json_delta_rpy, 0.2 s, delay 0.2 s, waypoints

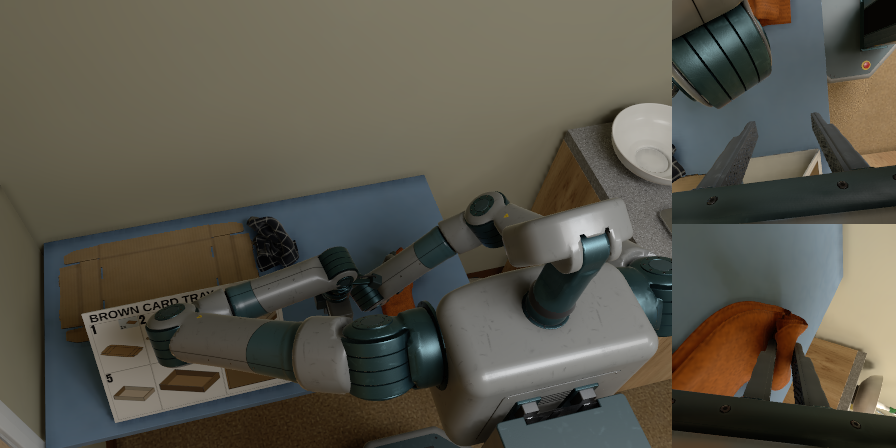R 547 -32 29, 54 -64 -55, 36 -42 83, 20. L 367 223 128, 0 0 -100, -100 0 0, 74. Base. Camera -306 437 1550, 55 -17 -82, -24 -97 4

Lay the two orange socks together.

{"right": {"position": {"x": -0.7, "y": 0.8, "z": 0.7}, "rotation": {"roll": 0.0, "pitch": 0.4, "yaw": 0.0}}, "left": {"position": {"x": 0.1, "y": -0.3, "z": 0.0}, "rotation": {"roll": 0.3, "pitch": -0.4, "yaw": 0.3}}, "base": {"forward": 0.1, "left": 0.1, "turn_left": 0.0}}
